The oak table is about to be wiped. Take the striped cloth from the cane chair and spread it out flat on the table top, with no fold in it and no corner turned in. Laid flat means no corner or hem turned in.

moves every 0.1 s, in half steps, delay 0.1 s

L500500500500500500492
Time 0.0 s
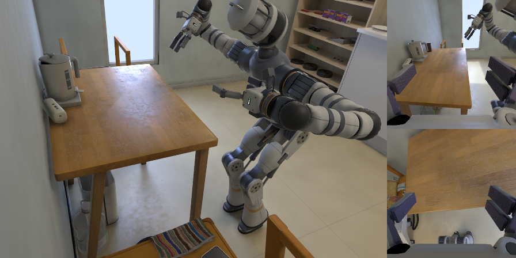C532 R491597570453574452468537587120e522593653 L537584448446507584584507554120e628597426

L503512499495500496500
L508528497489502491479
L513548495481502484500
L516564493474502479467
L516570493469502476500
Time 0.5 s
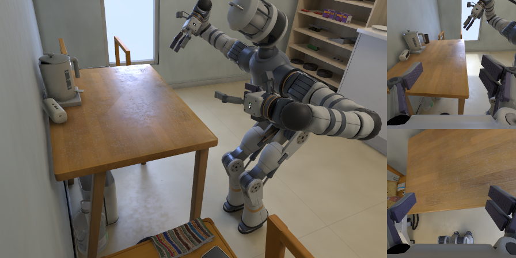C532 R491597570453574452468537587120e522593653 L539593447448523583585505552085e629597426

L516570492469504475488
L518572492468504474500
L518572492468502474484
L518572492469502476500
L519572490469502476488
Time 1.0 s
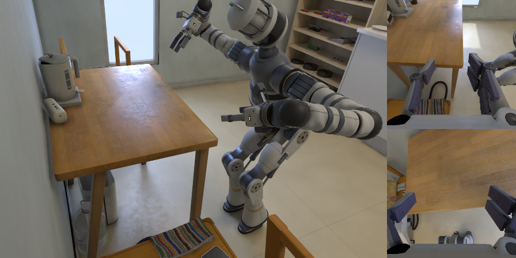C532 R491597570453574452468537587120e522593653 L544612445459555573587500549059e629596426

L516566492470502477500
L514558493472502478491
L512562492474502479500
L511570489472502478495
L505580487469500476500
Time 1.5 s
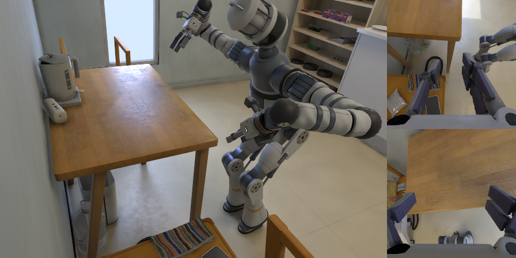C532 R491597570453574452468537587120e522593653 L548630443473578557587494549035e628596426

L499586487466500477500
L493588486468500478500
L489584485472500480500
L486578486474500483500e454498496
L485574485476500484497e456502497
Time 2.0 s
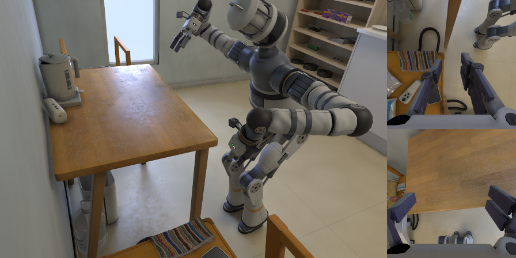C532 R491597570453574452468537587120e522593653 L546652439490594534586491550035e619594425

L482580486474500483500
L479590483470500483500
L477600482466500482500
L476604479465500479500
L476602479465500479500e404520519
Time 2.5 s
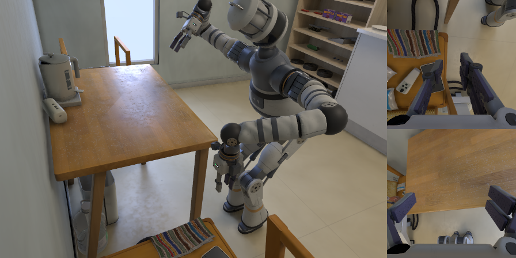C532 R491597570453574452468537587120e522593653 L541676435509599509584488552032e599594426

L476602479466500482500e402534527
L477602482466500482500e406540535
L475598481466500484500e404548545
L480584485471500486500e419554545
L485562489478500491500
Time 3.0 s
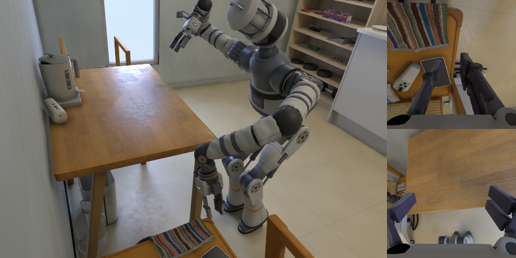C532 R491597570453574452468537587120e522593653 L535701430526595481582488556032e574606436

L491534494486500497500
L496514498
hold
hold
L500500500500500500500
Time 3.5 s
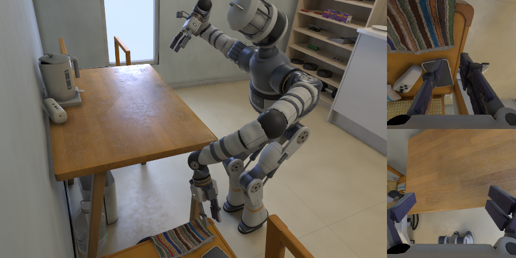C532 R491597570453574452468537587120e522593653 L534706429528593476582490556032e570609439

hold
L500504500
L501522498
L503542499
L504556500
L506560500
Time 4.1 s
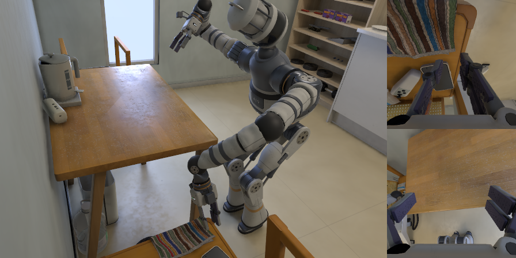C532 R491597570453574452468537587120e522593653 L534713429529593476582489556032e568614441

L504552500
L503540499
L500528500
L500520500
hold
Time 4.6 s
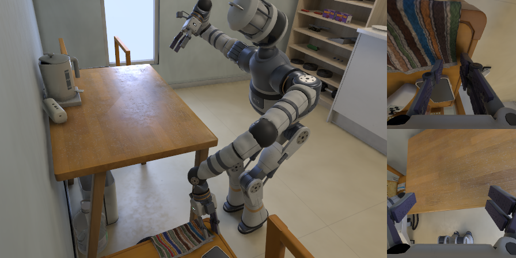C532 R491597570453574452468537587120e522593653 L535723429528593476582490556032e566622444

L502506501
hold
hold
L498504499501500498490
L495504496501500498479
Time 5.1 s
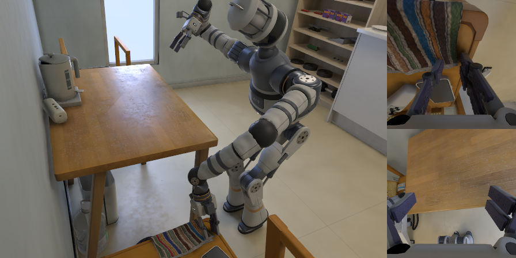C532 R491597570453574452468537587120e522593653 L535723428528593475582490556031e566622444

L493504495
L493504495500500500468
L493504495
L493504495
L495504496501500498500
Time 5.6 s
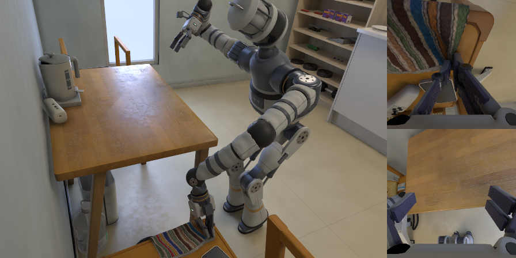C532 R491597570453574452468537587120e522593653 L533723427528593475582490556002e565623445

L498502499
hold
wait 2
L497482501502500501500e509488489
L494458504501500503500e514468477
L493436506500500504500
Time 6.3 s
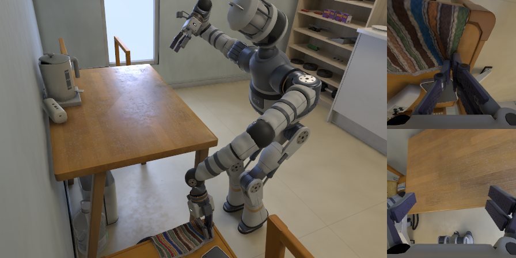C532 R491597570453574452468537587120e522593653 L532721427528593475582490556002e566620443

L493424508500500504500
L493414508502500505500
L493408508502500505500
L493398508501502507500e531434476
L493392506501502507500e537434478
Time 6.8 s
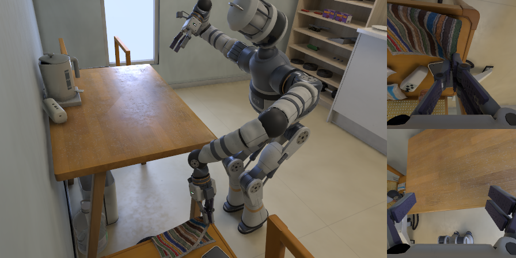C532 R491597570453574451468537587120e522593653 L530700429521595475583496555002e573603436

L494388504501500507500e538434481
L494388504501500507500e540440486
L493388506501500509500
L493384506501502509500
L493384506501502509500
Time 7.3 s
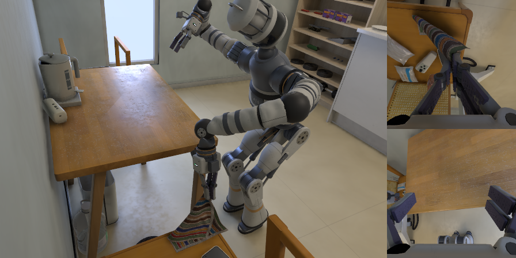C532 R491597570453574452468537587120e522593653 L528671431511596475584504554002e584586433

L493386506503502510500e535454499
L493386506503500510500e534458501
L493386506501500509500e531460504
L494386504500502511500e525462508
L491384505500502511500e522464509
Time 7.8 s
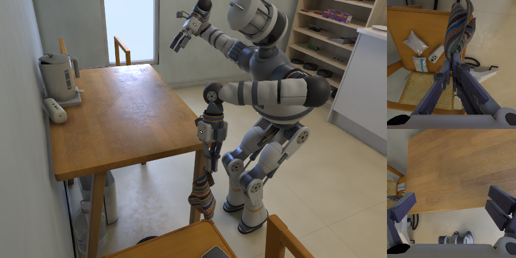C532 R491597570453574452468537587120e522593653 L527641432502597476584511552002e592575433

L491384505500502511500e514476508
L491386507500502511500e509476510
L489388511498506510500e504470517
R501500498500498500489 L484386517496510509500e499460523
R500504489501494503500 L479392526496516509500e491460529
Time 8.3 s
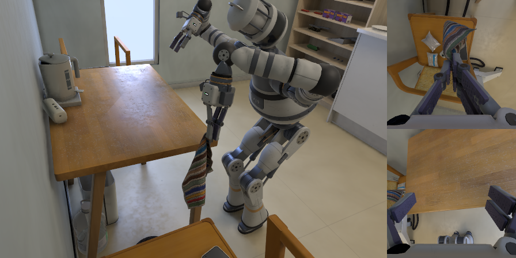C532 R491597570453574452468537587120e522593653 L524612434491597476585520549002e595567437

R498508478503488503472 L473396534494524510500e486458533
R498512467504482506500 L467408543490530509500e483462536
R498512462503478508468 L463422548488534508500e479466537
R498514458503474508500 L462440549486536507500e478474532
R497516455505474509473 L462454551485538505500
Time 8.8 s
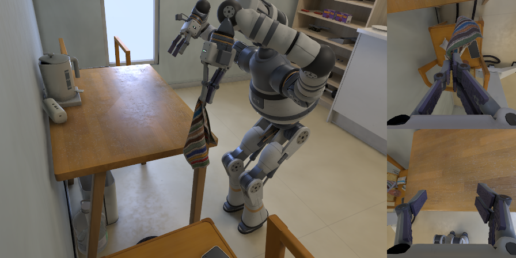C532 R491600563457573447454533583073e519592650 L517588444478594473592529526002e590558446

R497516455505474509500 L462468551486536503500
R497516455503474510479 L462476551486536503500e474492522
R498514458503476510500 L462484551486538503500e476498516
R498512462503478510488 L464490550487538501500e478498517
R498512462501478509500 L464494550487536501500e479498520
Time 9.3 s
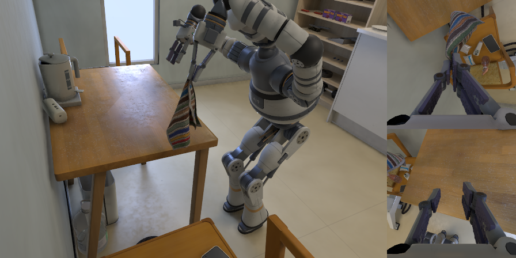C532 R490604551464573442434525571038e514591645 L507581458467589470594532490002e583556452

R499512461501476509494 L464496550487536501500e476502516
R498514458503476510500 L462498549487538501500e474504515
R498514458502476512500 L465496548487538501500e477500519
R498514462500478511500 L464496550484538502500e478500521
R497512464500478511500 L464496552484536502500e471508518
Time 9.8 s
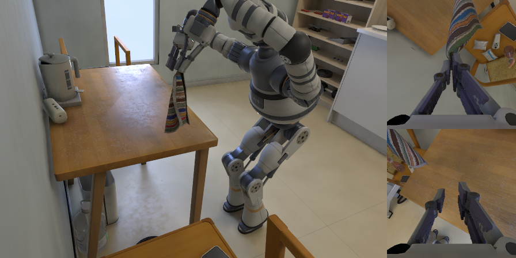C532 R489607541471571436419517556025e509591640 L497580471457586472585528456002e577556458

R498512462500478511500 L462498551487536501500e465514518
R498514456500476511500 L461500553487536501500e468512521
R497516455499474513500 L459504557487536501500
R497514455499474513500 L459508559487532501500
R498514458499476513500 L462514551491524501500
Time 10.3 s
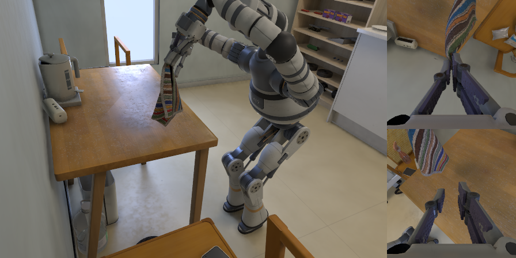C532 R489611530478569431407508537025e504592633 L487580485449582476567521428002e568558465

R499514461497478512500 L467518543495514502500
R498512469498482510500 L474518537497508503500
R499508476499486508500 L479516530
R499504487 L489510517500502500500
L496504505500502500500
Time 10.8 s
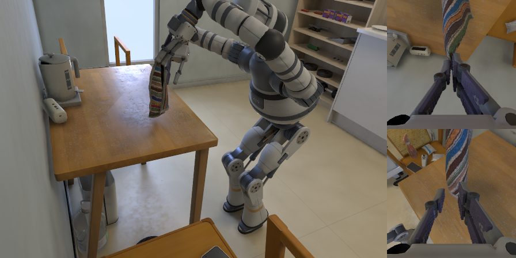C532 R488614521484567427402500521025e501593628 L479584495446581478559518421002e563559471

L500500500
hold
hold
hold
hold
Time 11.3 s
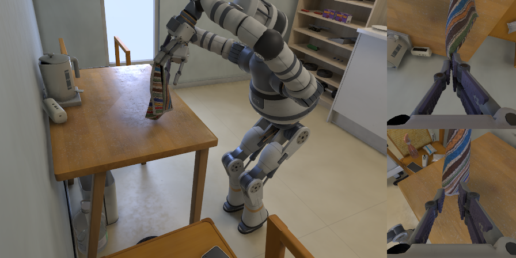C532 R488614521484567427402500521025e501593628 L479584495446581478559518421002e563559471

hold
hold
hold
hold
hold
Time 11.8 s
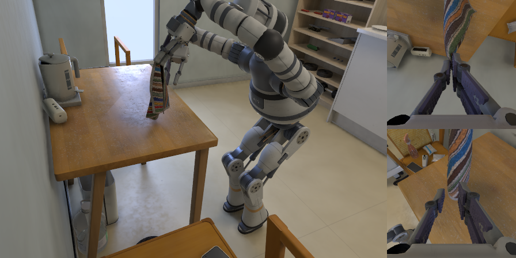C532 R488614521484567427402500521025e501593628 L479584495446581478559518421002e563559471

hold
hold
hold
hold
hold
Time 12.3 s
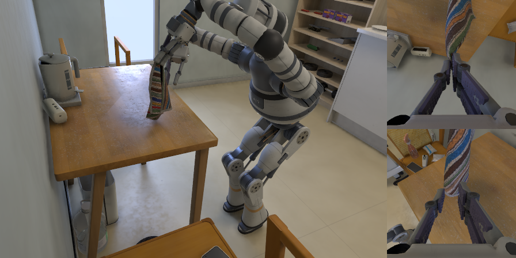C532 R488614521484567427402500521025e501593628 L479584495446581478559518421002e563559471

hold
hold
hold
hold
hold
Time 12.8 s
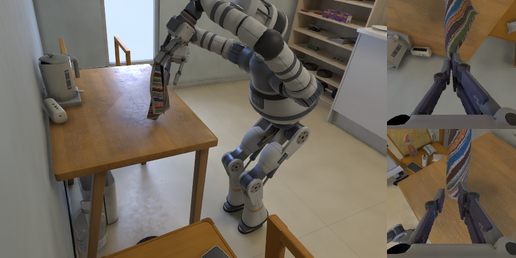C532 R488614521484567427402500521025e501593628 L479584495446581478559518421002e563559471

hold
hold
hold
hold
hold
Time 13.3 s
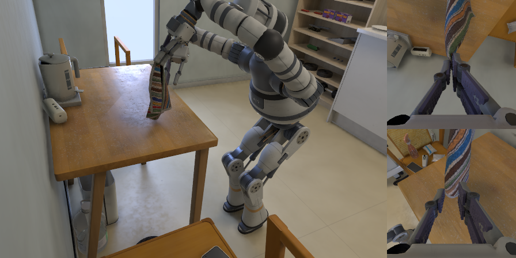C532 R488614521484567427402500521025e501593628 L479584495446581478559518421002e563559471

hold
hold
hold
hold
hold
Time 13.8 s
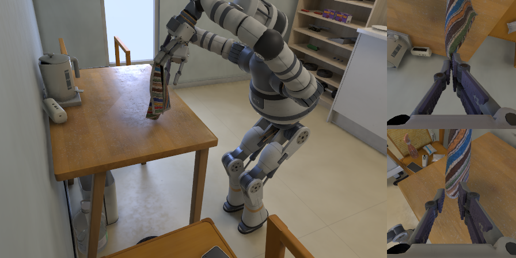C532 R488614521484567427402500521025e501593628 L479584495446581478559518421002e563559471

hold
hold
hold
hold
hold
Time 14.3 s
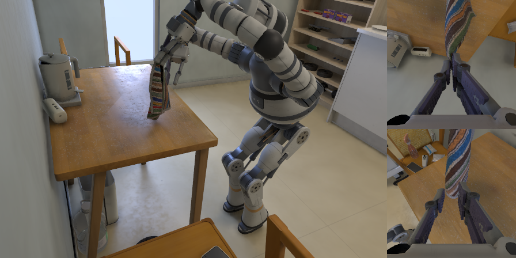C532 R488614521484567427402500521025e501593628 L479584495446581478559518421002e563559471

hold
hold
hold
hold
hold
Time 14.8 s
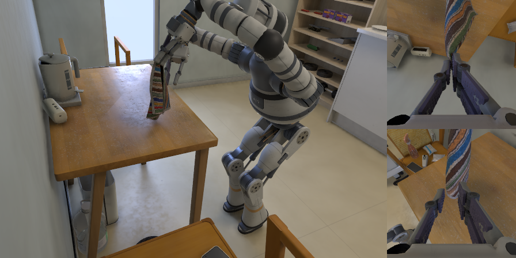C532 R488614521484567427402500521025e501593628 L479584495446581478559518421002e563559471

hold
hold
hold
hold
hold
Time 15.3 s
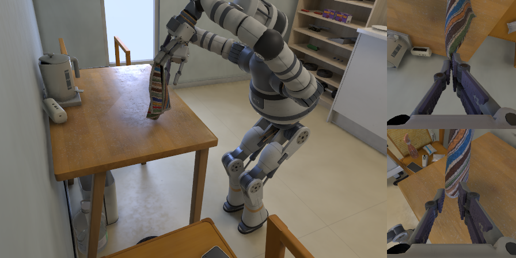C532 R488614521484567427402500521025e501593628 L479584495446581478559518421002e563559471

hold
hold
hold
hold
hold
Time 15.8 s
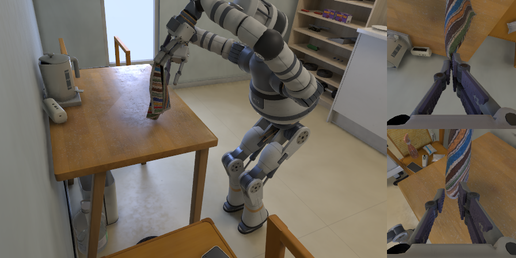C532 R488614521484567427402500521025e501593628 L479584495446581478559518421002e563559471

hold
hold
hold
hold
hold
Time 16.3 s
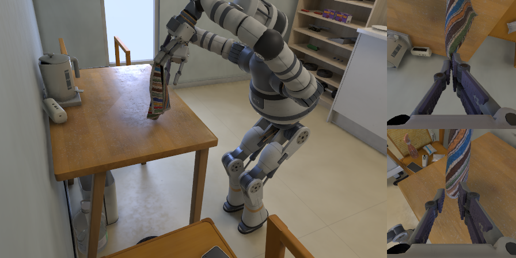C532 R488614521484567427402500521025e501593628 L479584495446581478559518421002e563559471

hold
hold
hold
R499500497500502500500 L498498499506494502500
R497498497500506500500 L494496498511486505500e494506500
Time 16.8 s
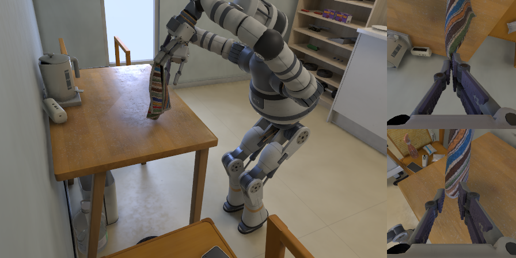C532 R488614521484567427402500521025e501593628 L479584495446581478559518421002e563559471

R497498497500508500500 L493492495515478506500
R499500497500510500500 L491492494519474508500
R500502496500510500500 L491492494520472508500
R498500495500510500503 L491492494520470508500
R496500494500512500503 L491494496520470508500
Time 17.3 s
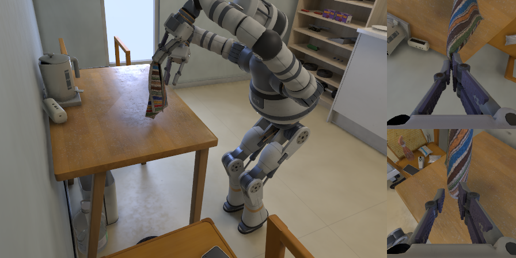C532 R488614520479567429404500529025e501592627 L477582494446581479573533440002e562559472

R496498494500512500500 L491496496520470508500
R496498494500514500500 L490496494520470508500
R496500494500514500504 L490496494523470507500
R498502495500514500500 L491498496523470507500
R496500494500514500504 L491500496520470508500e492508503
